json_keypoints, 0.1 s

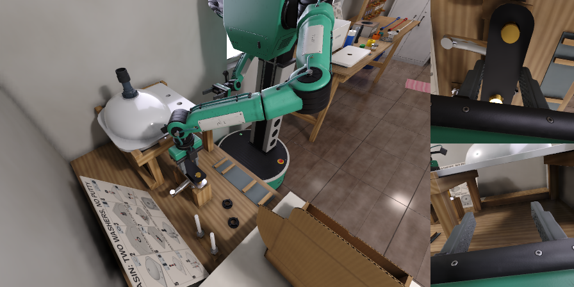R 278 -133 149, 99 9 12, 9 -100 -1, 76. L 665 222 160, 0 0 -100, -100 -2 0, 47. Base. Camera 879 667 751, -43 -56 -70, -76 65 -5
{"right": {"points": [159.3, -143.2, 134.0, 273.7, -85.1, 149.2, 282.1, -180.6, 148.7]}, "left": {"points": [665.1, 222.0, 279.8, 631.4, 221.6, 159.9, 698.5, 223.2, 159.8]}, "base": [0.0, 0.0, 0.000]}

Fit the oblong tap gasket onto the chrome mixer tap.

{"right": {"points": [159.2, -143.1, 133.9, 273.7, -85.0, 149.3, 282.0, -180.6, 148.6]}, "left": {"points": [665.1, 222.6, 272.7, 633.6, 222.2, 152.8, 696.1, 223.7, 152.7]}}
